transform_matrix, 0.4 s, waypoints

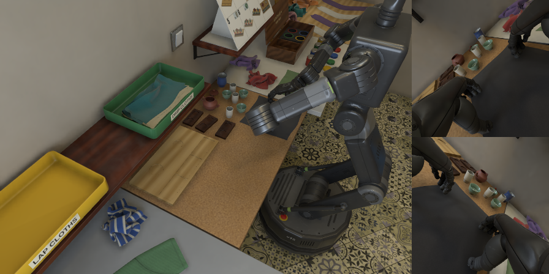R 306 -99 20, 3 3 -100, 98 19 3, 68, tips 15 5 124, 21 88 125, 4 89 125, -13 89 122, -27 89 109. L 309 80 20, 3 -4 -100, -98 19 -4, 69, tips 15 -5 125, 21 -88 125, 3 -89 125, -13 -89 122, -27 -87 110. Base. Camera 29 1159 1047, 34 -60 -72, -87 -49 0
right matrix: -0.190 0.981 0.027 0.306 0.982 0.189 0.029 -0.099 0.023 0.032 -0.999 0.020; gripper: 0.068; thumb: 0.015 0.005 0.124; index: 0.021 0.088 0.125; middle: 0.004 0.089 0.125; ring: -0.013 0.089 0.122; little: -0.027 0.089 0.109
left matrix: -0.191 -0.981 0.029 0.309 -0.981 0.190 -0.036 0.080 0.030 -0.035 -0.999 0.020; gripper: 0.069; thumb: 0.015 -0.005 0.125; index: 0.021 -0.088 0.125; middle: 0.003 -0.089 0.125; ring: -0.013 -0.089 0.122; little: -0.027 -0.087 0.110
base: 0.000 0.000 0.000

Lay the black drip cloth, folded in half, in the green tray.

right matrix: -0.189 0.982 0.029 0.306 0.982 0.188 0.028 -0.098 0.022 0.034 -0.999 0.010; gripper: 0.069; middle: 0.004 0.089 0.126; ring: -0.013 0.090 0.122; little: -0.028 0.091 0.110
left matrix: -0.192 -0.981 0.030 0.310 -0.981 0.191 -0.037 0.081 0.030 -0.036 -0.999 0.010; thumb: 0.015 -0.005 0.124; middle: 0.004 -0.089 0.125; little: -0.028 -0.090 0.108
